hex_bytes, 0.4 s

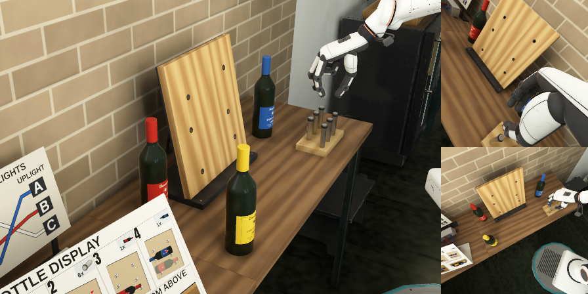R 360 651 1620, -7 100 0, -99 -7 7, 30, tips 22 40 175, 33 91 177, 9 92 177, -14 58 92, -30 56 83. Base. Camera 897, 1 47 88, 100 -2 0

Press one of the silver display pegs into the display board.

5D374FAB77CC7E0882C067FE7F18098058278128008008008017FF80D7F97F780F800800800
